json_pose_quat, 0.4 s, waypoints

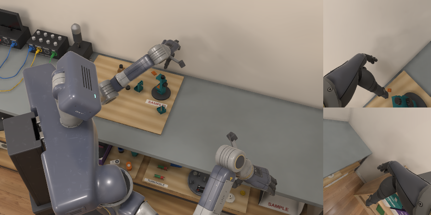R 544 -292 1129, 0 0 -100, 95 -33 0, 96, tips 15 -12 123, 21 106 124, 4 106 125, -13 107 122, -28 104 102. L 565 456 1050, 13 32 -94, -75 -59 -30, 96, tips 15 12 123, 23 -105 124, 6 -106 125, -10 -40 66, -21 -39 60. Base. Camera 15 -701 2255, 25 57 -78, 93 -37 3
{"right": {"position": [0.544, -0.292, 1.129], "rotation": [0.001, -0.814, -0.580, -0.001], "gripper": 0.096, "thumb": [0.015, -0.012, 0.123], "index": [0.021, 0.106, 0.124], "middle": [0.004, 0.106, 0.125], "ring": [-0.013, 0.107, 0.122], "little": [-0.028, 0.104, 0.102]}, "left": {"position": [0.565, 0.456, 1.050], "rotation": [0.175, -0.892, 0.417, 0.010], "gripper": 0.096, "thumb": [0.015, 0.012, 0.123], "index": [0.023, -0.105, 0.124], "middle": [0.006, -0.106, 0.125], "ring": [-0.010, -0.040, 0.066], "little": [-0.021, -0.039, 0.060]}, "base": [0.000, 0.000, 0.000]}

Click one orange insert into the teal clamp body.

{"right": {"position": [0.543, -0.292, 1.129], "rotation": [0.001, -0.814, -0.580, -0.002]}, "left": {"position": [0.479, 0.465, 1.050], "rotation": [0.190, -0.844, 0.498, 0.056], "gripper": 0.064, "thumb": [0.015, -0.009, 0.124], "index": [0.024, -0.083, 0.126], "middle": [0.006, -0.085, 0.125], "ring": [-0.010, -0.041, 0.066], "little": [-0.022, -0.039, 0.060]}}
